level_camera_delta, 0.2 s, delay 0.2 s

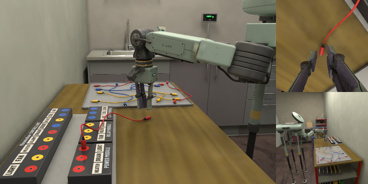R 30 290 875, 5 100 5, -76 0 65, 22. Base. Camera 357, 0 27 96, 100 0 0

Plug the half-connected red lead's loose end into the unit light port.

R499518500500511500500 B500500500
